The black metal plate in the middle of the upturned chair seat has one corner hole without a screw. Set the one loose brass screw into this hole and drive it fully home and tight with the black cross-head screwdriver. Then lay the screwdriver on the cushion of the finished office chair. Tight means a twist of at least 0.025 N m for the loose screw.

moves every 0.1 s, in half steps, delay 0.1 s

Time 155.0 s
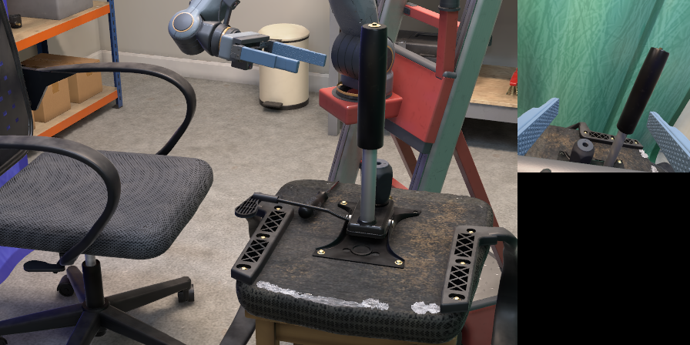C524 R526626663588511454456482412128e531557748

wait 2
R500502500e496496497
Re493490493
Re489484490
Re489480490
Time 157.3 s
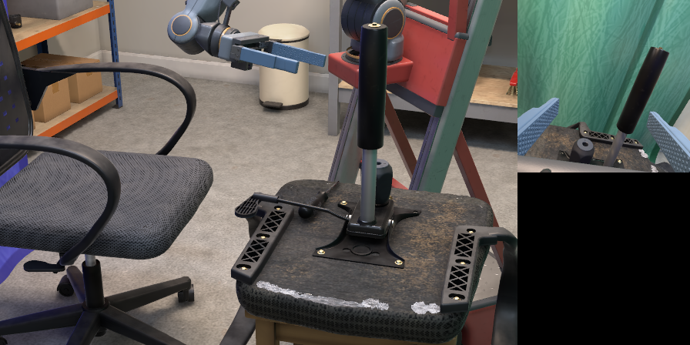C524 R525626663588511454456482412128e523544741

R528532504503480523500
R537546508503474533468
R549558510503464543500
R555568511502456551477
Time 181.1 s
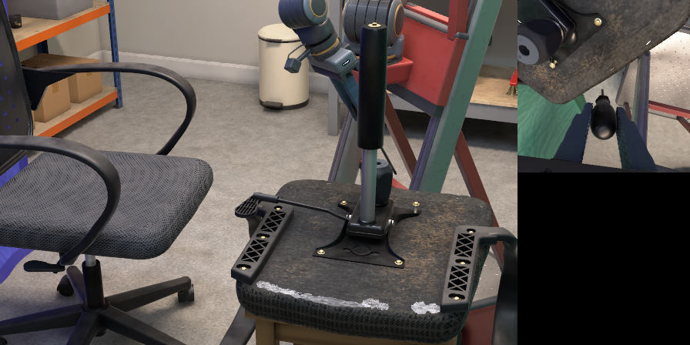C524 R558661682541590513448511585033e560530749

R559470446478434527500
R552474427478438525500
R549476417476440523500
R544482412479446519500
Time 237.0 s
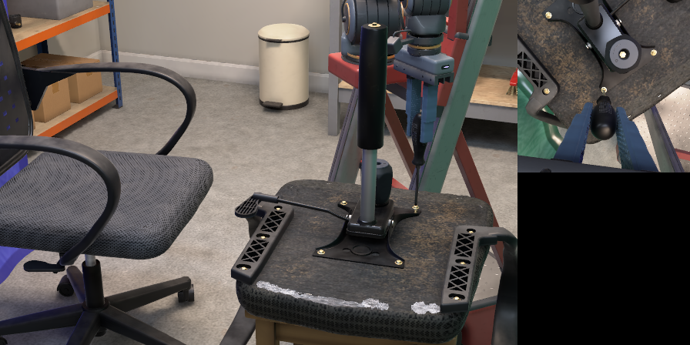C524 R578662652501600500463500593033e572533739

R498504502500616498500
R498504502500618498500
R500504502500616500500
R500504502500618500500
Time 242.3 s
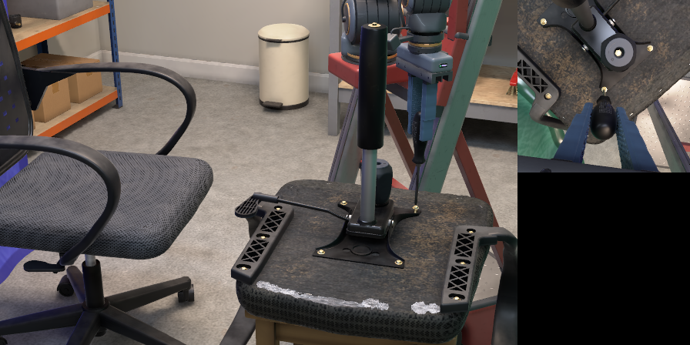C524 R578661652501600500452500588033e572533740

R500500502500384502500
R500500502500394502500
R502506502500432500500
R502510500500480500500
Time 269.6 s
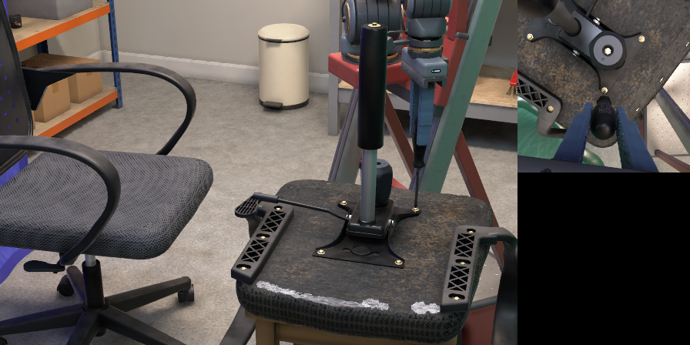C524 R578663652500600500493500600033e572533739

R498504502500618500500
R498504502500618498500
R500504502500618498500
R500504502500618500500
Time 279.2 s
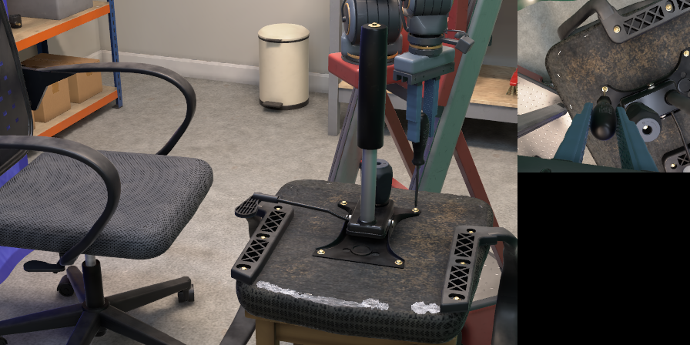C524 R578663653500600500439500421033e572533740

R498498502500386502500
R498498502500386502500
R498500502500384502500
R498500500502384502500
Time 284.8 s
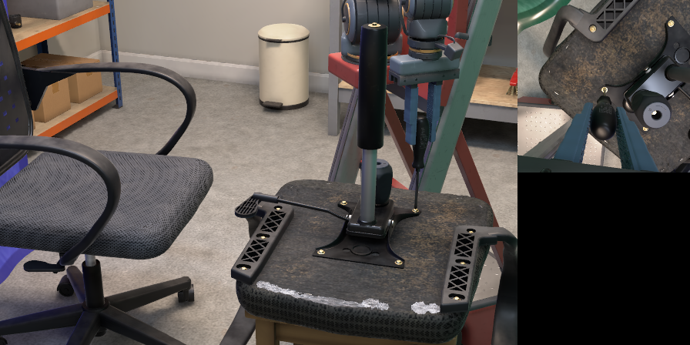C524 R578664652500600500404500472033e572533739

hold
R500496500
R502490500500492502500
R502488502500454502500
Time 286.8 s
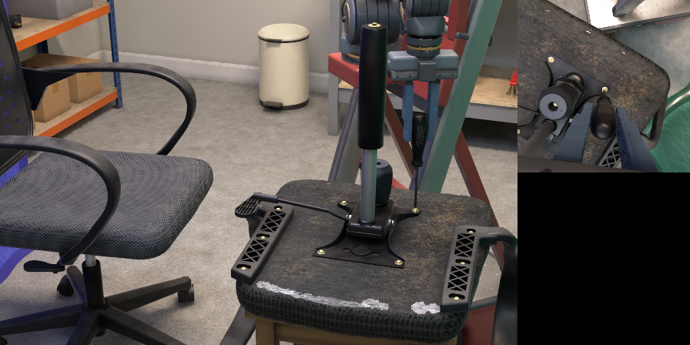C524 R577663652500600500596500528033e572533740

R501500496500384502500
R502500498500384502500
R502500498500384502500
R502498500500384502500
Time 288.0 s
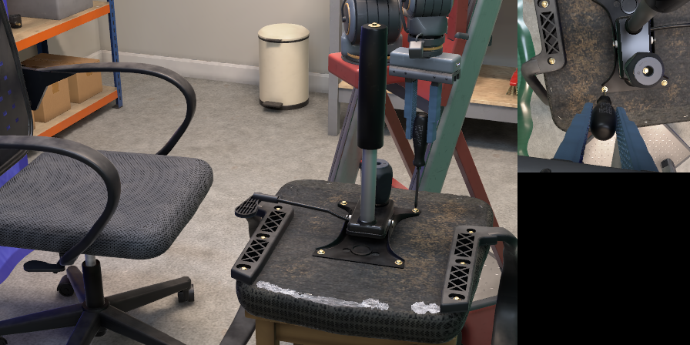C524 R578663652500600500410500543033e572533739

R500510500500482500500
R498510500500542498500
R498504500500588498500
R498504498500610498500
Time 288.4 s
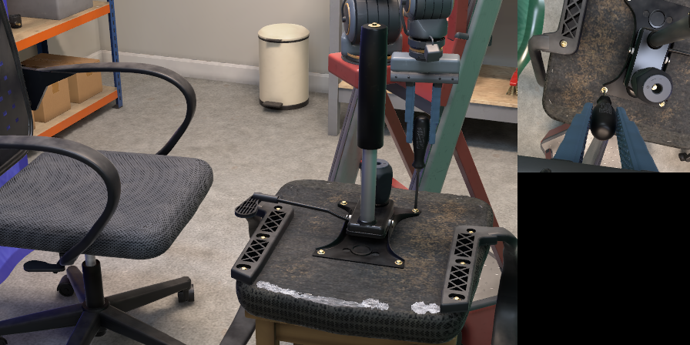C524 R578664652500600500406501535033e572533739

R498504498500616500500
R498504500500618500500
R498504500500618498500
R496504499500616498500
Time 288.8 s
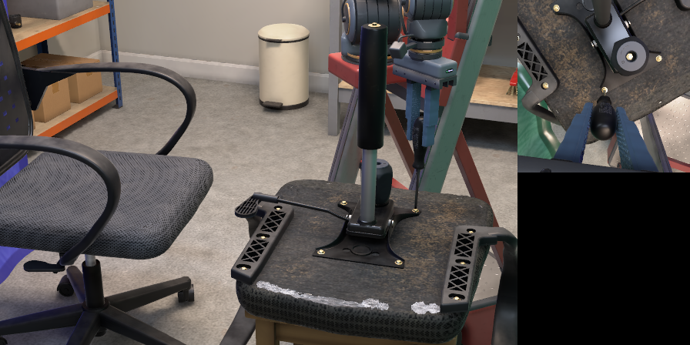C524 R578664652500600500463500593033e572533738

R496504499500616498500
R498504502500616500500
R498504502500620500500
R498504502500618500500
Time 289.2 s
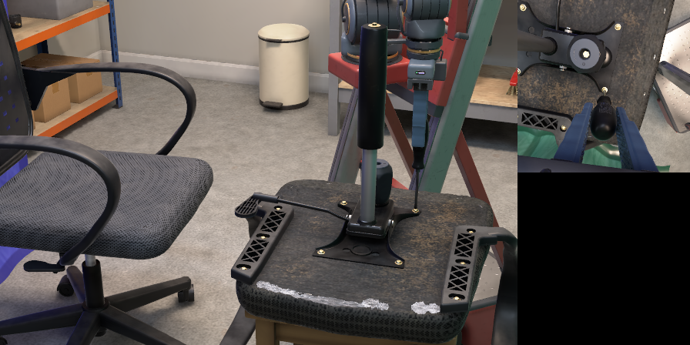C524 R578664652500600500543500590033e572533738

R498504502500618498500
R499504504500616500500
R499504504500618500500
R499504504500618498500
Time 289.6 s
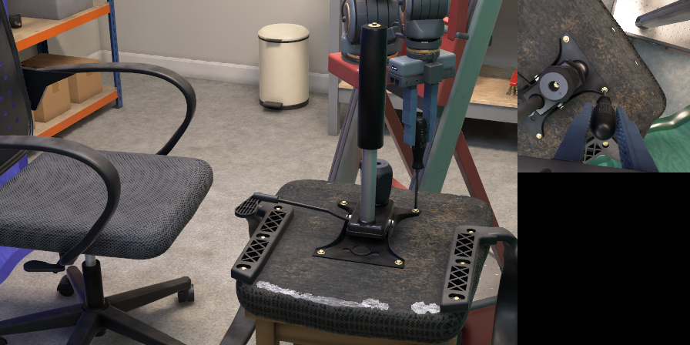C524 R577664652500600500593500538033e572533739

R500504502500616498500
R502504502502618498500
R502504502502618498500
R502504502500618498500
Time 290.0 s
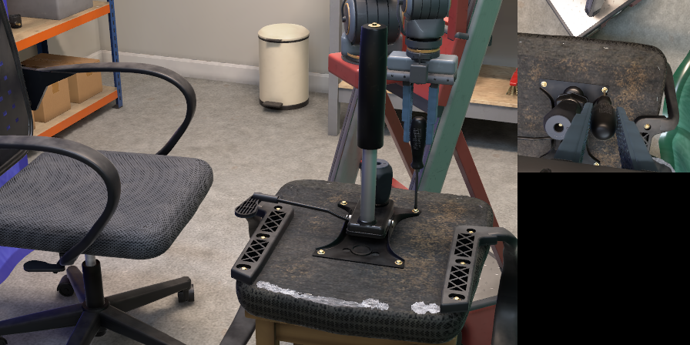C524 R577664653500600500585500447033e572533739

R502504502500616500500
R502502500500616500500
R502504500500618498500
R502502500500618498500
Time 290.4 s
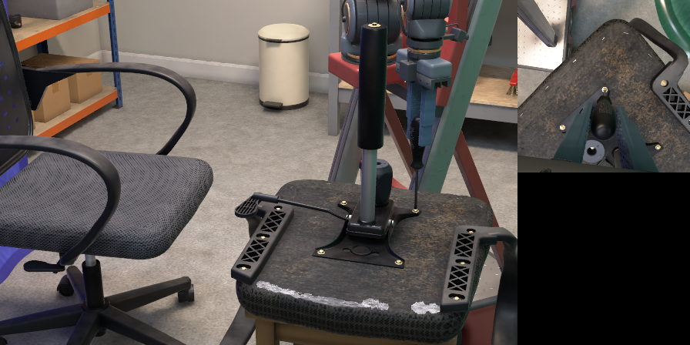C524 R578664653500600500528500404033e572533739

R502502498500618498500
R502502498500618498500
R502502498500614498500
R500504498500614500500
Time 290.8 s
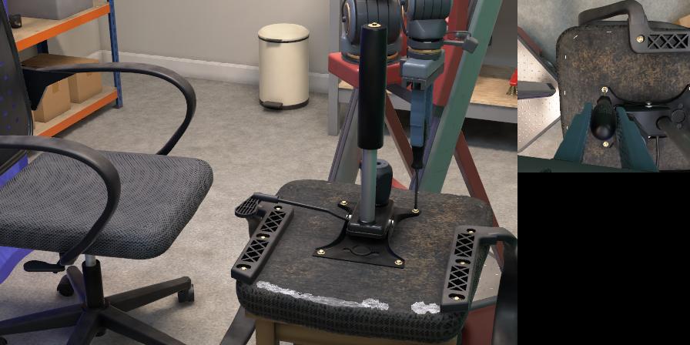C524 R578664653500600500438500422033e572533739

R500504498500608500500
R500504500500568500500
R500502500498526500500
hold
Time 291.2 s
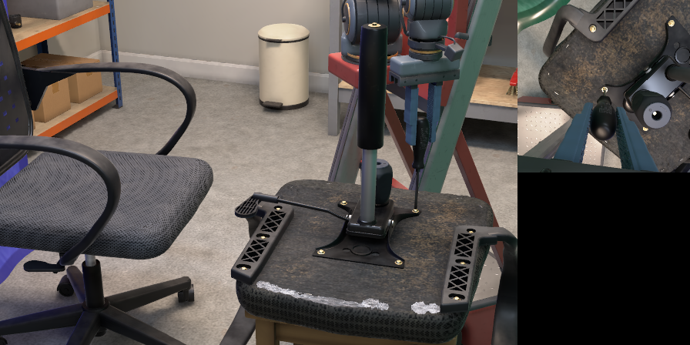C524 R578664652500600500404500472033e572533739

R498502500500500500500
hold
hold
R500496500
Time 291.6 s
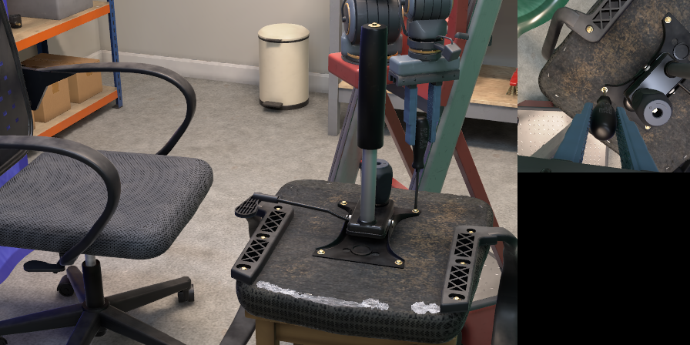C524 R578664652501600500404501473033e572533739

R502490500500492502500
R502488502500454502500
R500494502500410502500
R497498504500388500500
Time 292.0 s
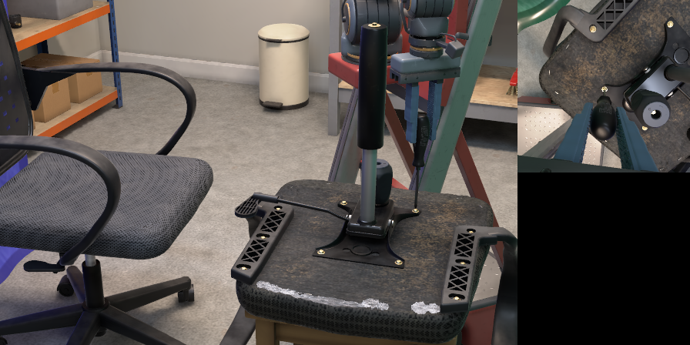C524 R579663653500600500408500461033e572533740

R498498502500384500500
R498498502500386502500
R498500502500384502500
R498500502502384502500
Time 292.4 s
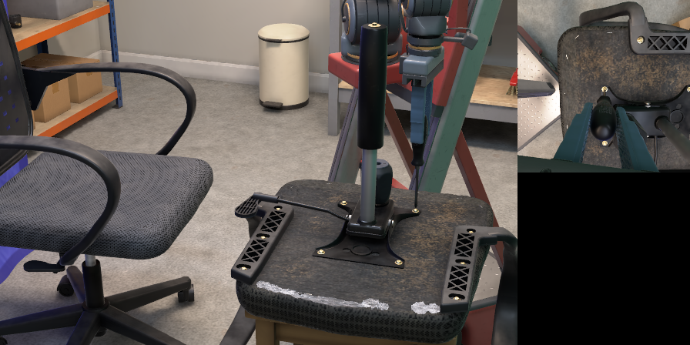C524 R578663653500600500476500403033e572533740

R496500499502384502500
R498498500500386502500
R498498500500386500500
R498498500500386500500
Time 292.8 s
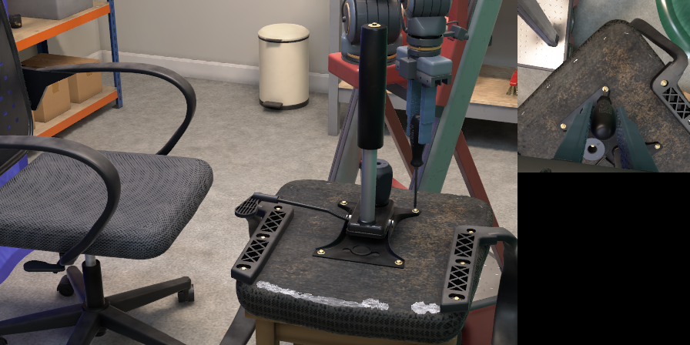C524 R578663653500600500556500417033e572533740

R496500497500384502500
R498500498500384502500
R500500498500384502500
R500500498500386502500
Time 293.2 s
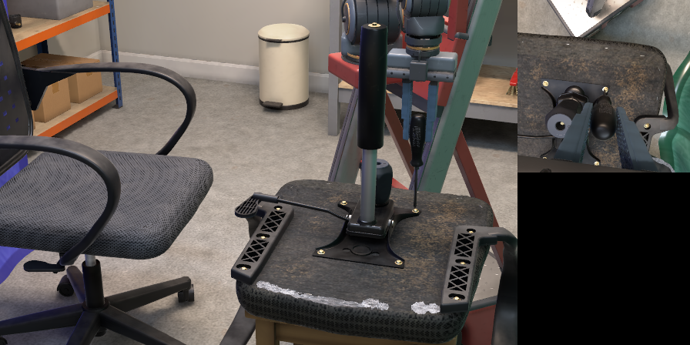C524 R577663653500600500599500486033e572533739

R500498498500384502500
R501500496500386502500
R501500496500384502500
R502500498500384502500
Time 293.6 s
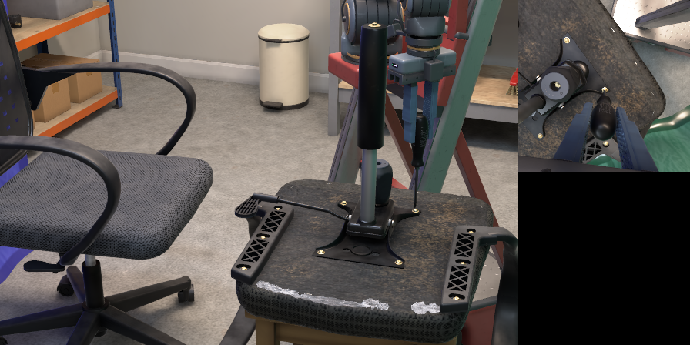C524 R577663652500600500577500564033e572533739

R502498500500384502500
R502498500500384502500
R502500498500386502500
R502500498500386500500
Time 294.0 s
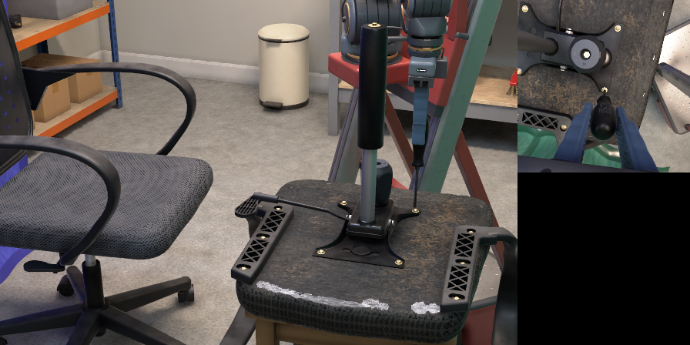C524 R578663652500600500503500600033e572533739

R502500500500384500500
R502500502500384502500
R504500503500386502500
R504498503500384502500
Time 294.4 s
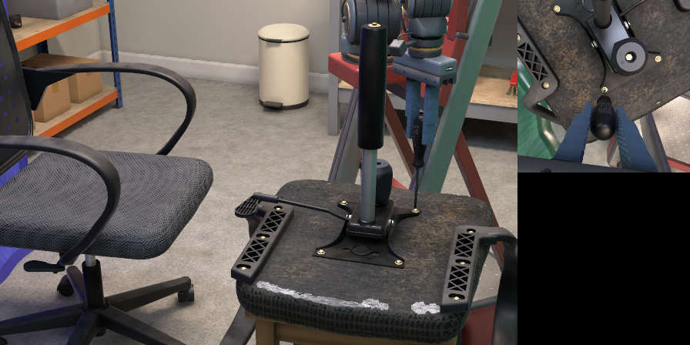C524 R578663652500600500428500569033e572533739

R502500502500392500500
R500506502500430500500
R498512500500482500500
R500508500500542500500
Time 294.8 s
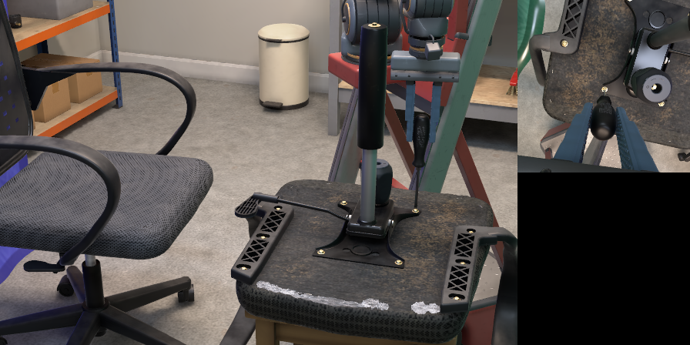C524 R578664652500600500401500516033e572533739

R498504498500588498500
R498504498500612498500
R498504498500616498500
R498504500500618500500
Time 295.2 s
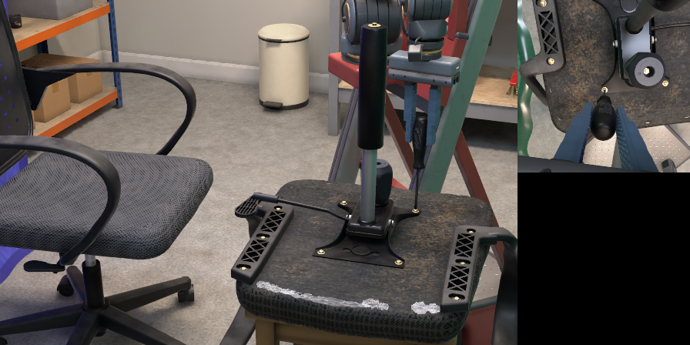C524 R578664652501600500428500569033e572533738

R496504499500618500500
R496504501500618500500
R496504501500618500500
R498504502500618500500
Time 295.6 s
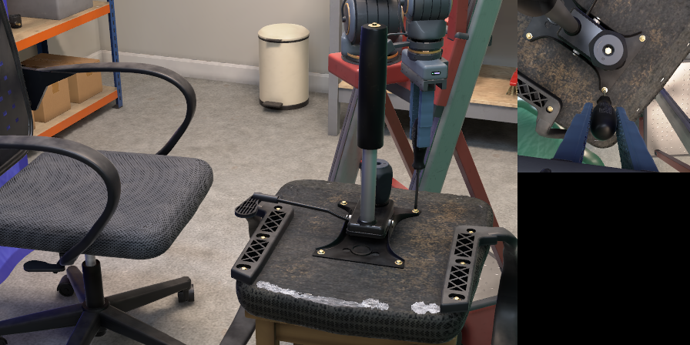C524 R578664652500600500504500600033e572533738

R498504502500616498500
R498504502500618498500
R498504502500618498500
R500504502502616500500
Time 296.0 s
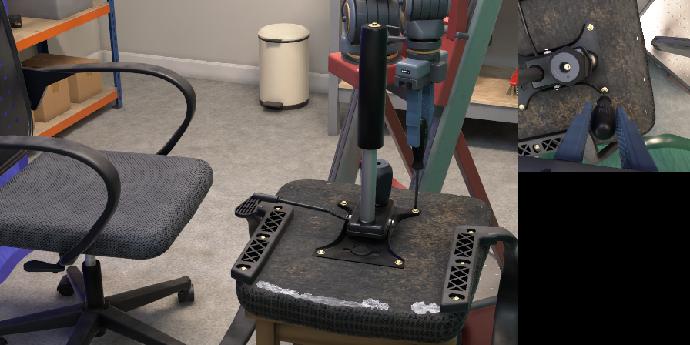C524 R577665652501600500577500564033e572533739

R500504502500618500500
R499504504500618500500
R499504504500618498500
R500504502500616498500
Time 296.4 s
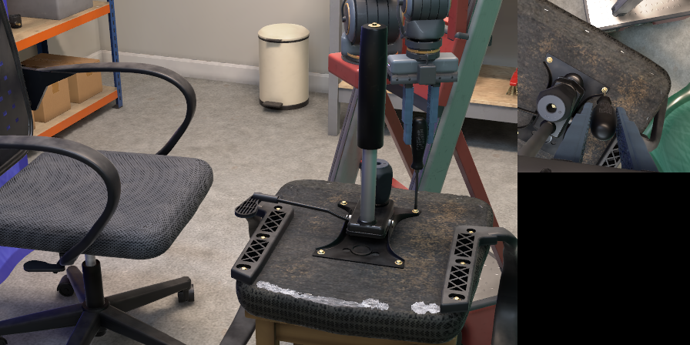C524 R577665653500600500600500496033e572533739

R502502502500616498500
R502502500500618500500
R502502500500618500500
R502502500500616498500
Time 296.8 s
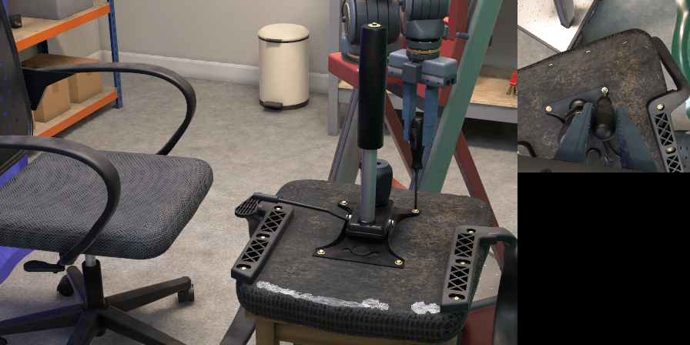C524 R578665653500600500555500417033e572533739

R502502500500616498500
R502502500500614498500
R502502498500616498500
R502502498500616498500
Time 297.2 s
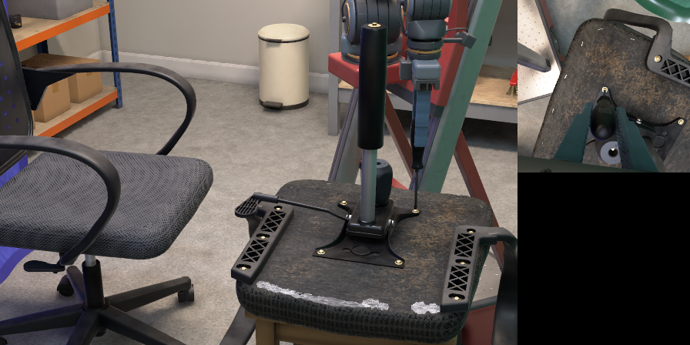C524 R578665653500600500475500403033e572533739

R502502498500616500500
R500502498500616500500
R498502498500608498500
R498502498500568500500
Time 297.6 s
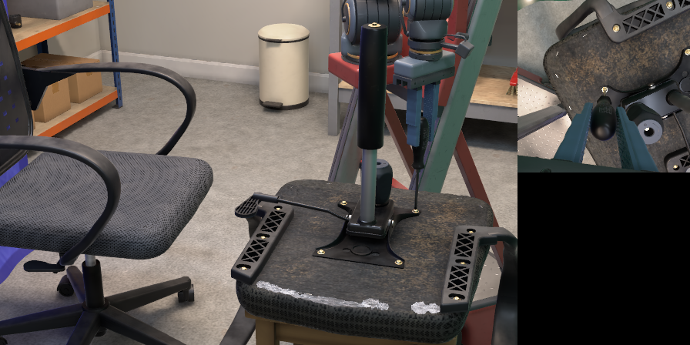C524 R578665653500600500416500445033e572533739

R500502500500526502500
hold
hold
R500496500
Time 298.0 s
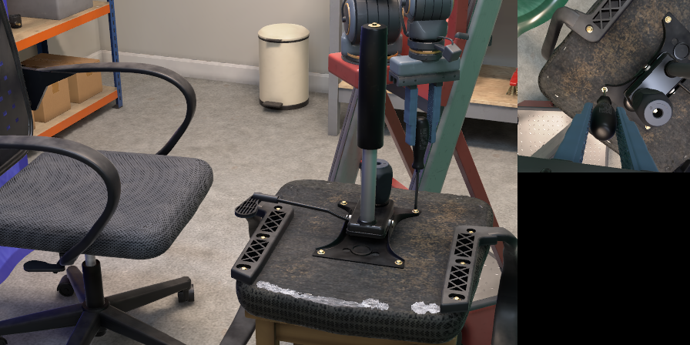C524 R578665653500600500404500473033e572533738

R500490502500492500500
R500488502500454500500
R500492502500410502500
R498498502500388502500
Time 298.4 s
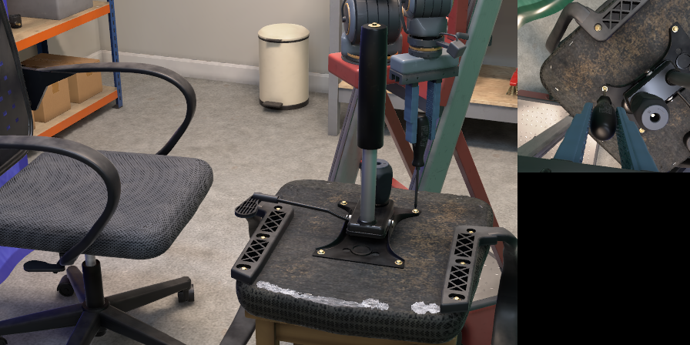C524 R578663653500600500417500444033e572533740

R498500502500386502500
R498500502500386500500
R498498502500384500500
R496500501500386502500
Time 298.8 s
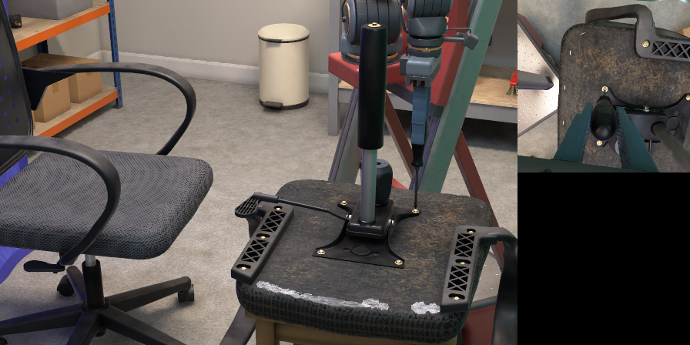C524 R578663653500600500476500403033e572533740

R498500500500386502500
R498500500500384502500
R498500500500384502500
R498500500500384502500
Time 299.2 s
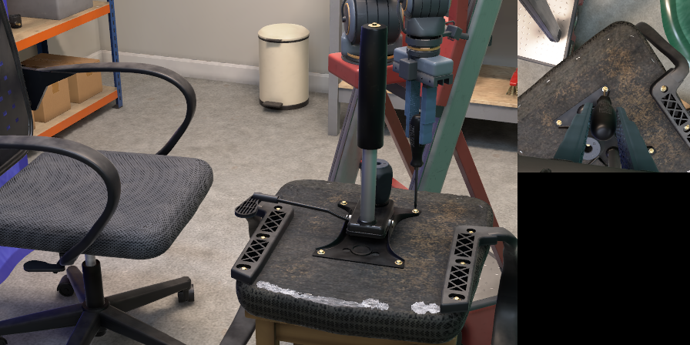C524 R577664653500600500564500423033e572533740

R498500498502392502500
R498506498502432502500
R500510500500482500500
R502508502500542500500
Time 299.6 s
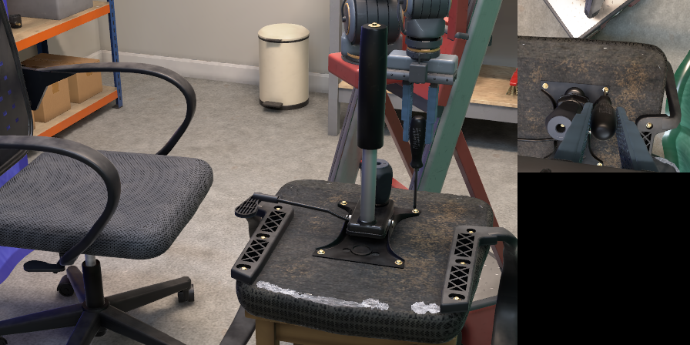C524 R577664653500600500593500464033e572533739

R502510502500588498500
R502510502500612498500
R502510502498616498500
R504510501500618498500
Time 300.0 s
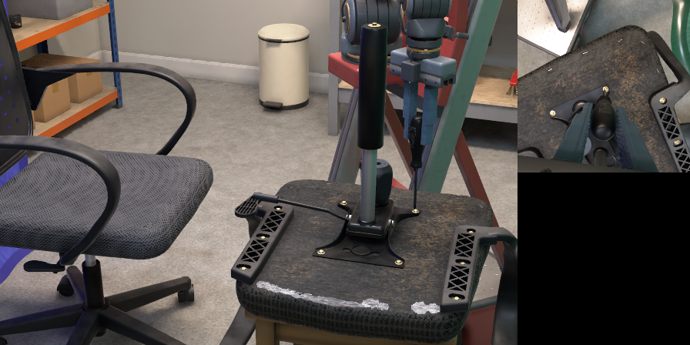C524 R577664653500600500556500417033e572533739

R504510501500618498500
R504510501500618498500
R504510501498618498500
R502504500500618498500
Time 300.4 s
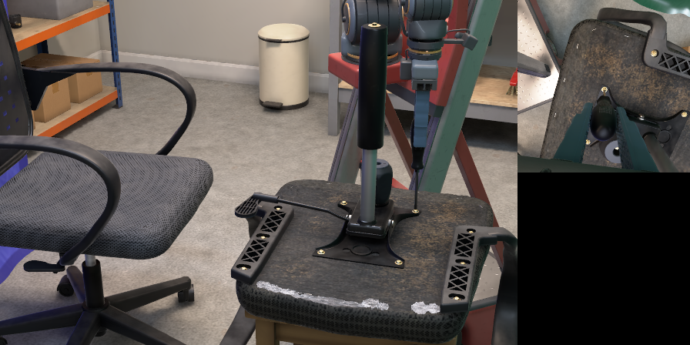C524 R578665653500600500476500403033e572533739

R500504498500618498500
R500504498500616498500
R500504498500610498500
R500504500500570500500
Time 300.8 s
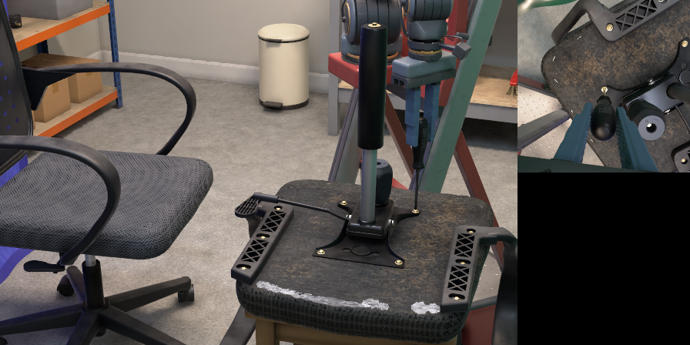C524 R578665653500600500412500453033e572533738

R500502500500528500500
hold
hold
R500496500
R500490502500492500500
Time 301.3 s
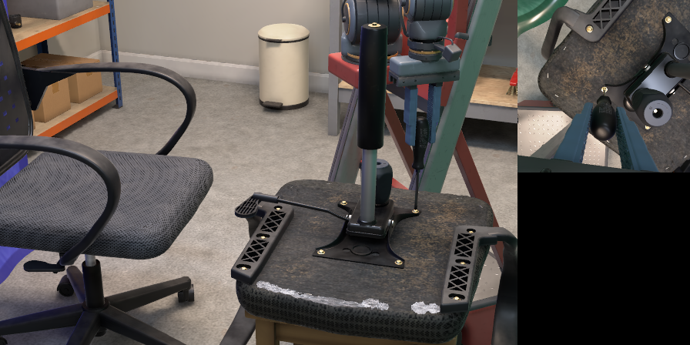C524 R578665653500600500404500473033e572533739

R500488502500454502500
R500494502500412502500
R498498502500390502500
R498500502500384500500
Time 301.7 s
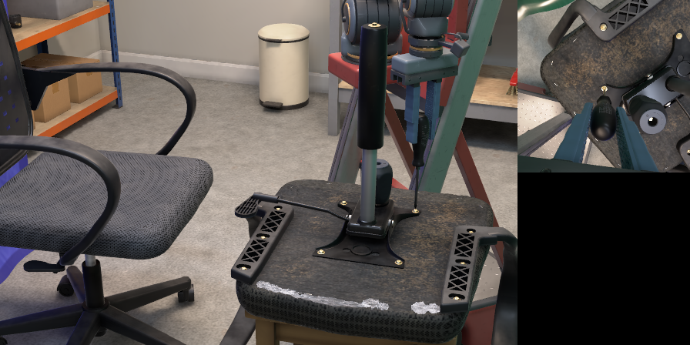C524 R578663653500600500417500444033e572533740

R498500502500384500500
R498500502500384502500
R498498502500386502500
R498498500502384502500
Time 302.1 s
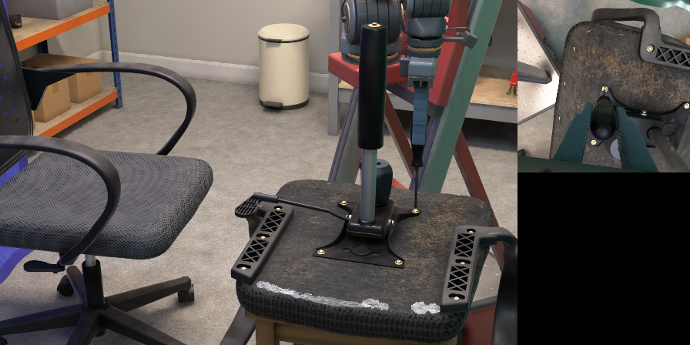C524 R578664653500600500486500401033e572533740

R496500499502384502500
R498502500500392502500
R498506500500432500500
R500510498500480500500
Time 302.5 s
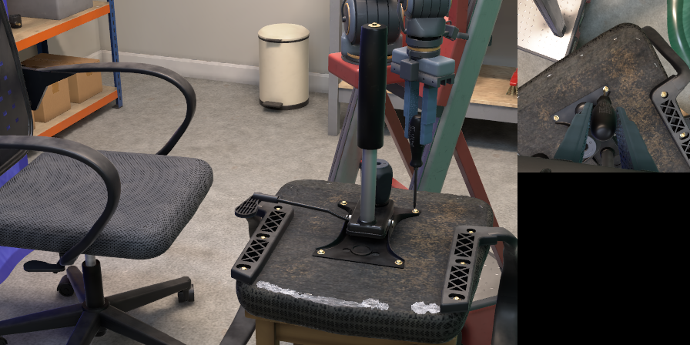C524 R577664653500600500568500427033e572533739

R502508498500542500500
R504510501500588500500
R502510500498612498500
R502510500498610498500
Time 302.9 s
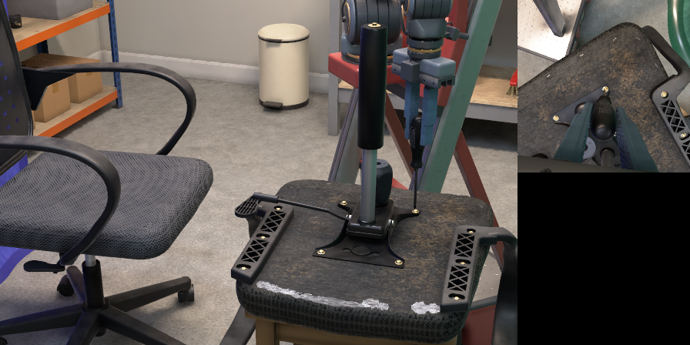C524 R578664653499600501538501407033e572533739

R502508500500572498500
hold
hold
hold
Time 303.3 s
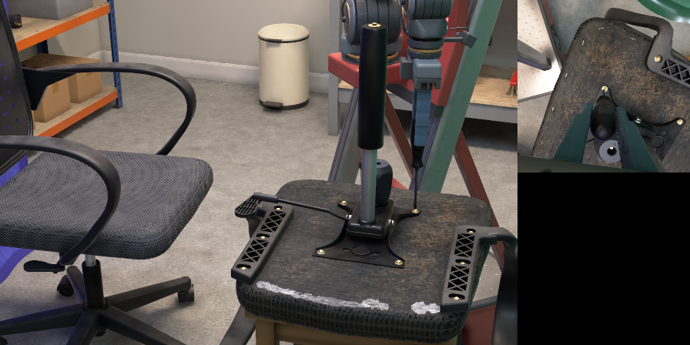C524 R578664653500600500497500400033e572533739

R500500500
R498494500
R498492500
hold
R500500498
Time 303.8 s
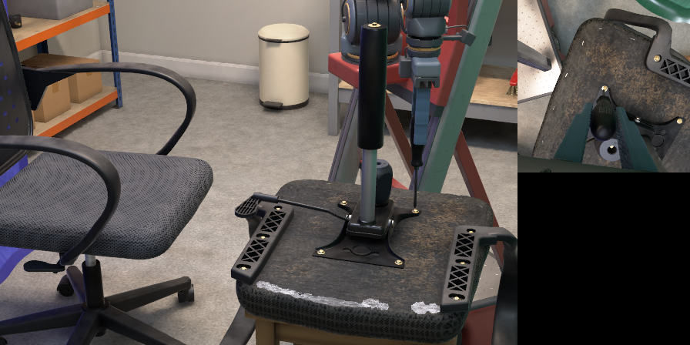C524 R578663653500600501497501400033e572533739

R500504498
R502506500
R502506502
R500506500
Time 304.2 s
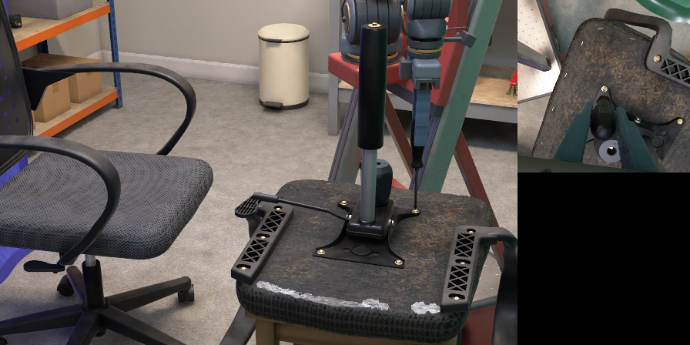C524 R578664653500600500497500400033e572533739

R498506500
R500504500500500500500
hold
hold
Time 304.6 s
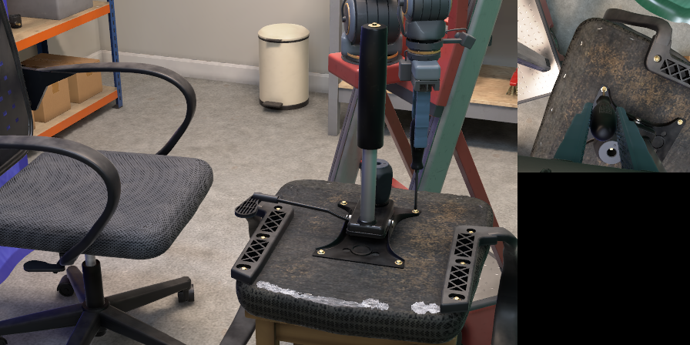C524 R578665652500600500497500400033e572533738

hold
R500502500500546500500
R500504500500594500500
R500504500500614498500
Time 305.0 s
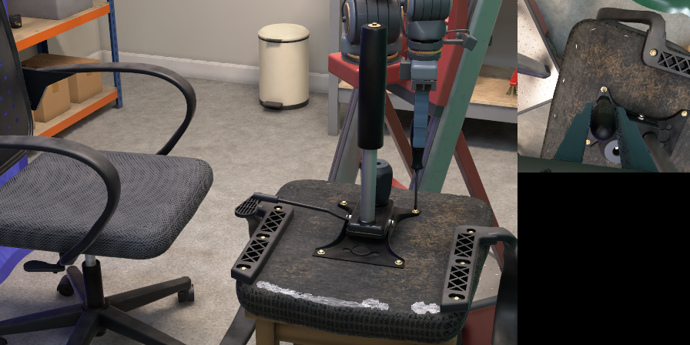C524 R578665652500600500466500406033e572533738

R500504500500618498500
R500504500500618498500
R502504500500612500500
R500504500500574500500
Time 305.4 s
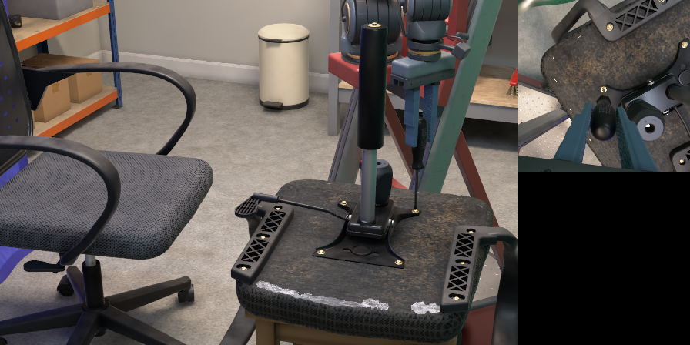C524 R578665652500600500408500460033e572533738

R500504500
hold
hold
R500496500500504500505
R500488502
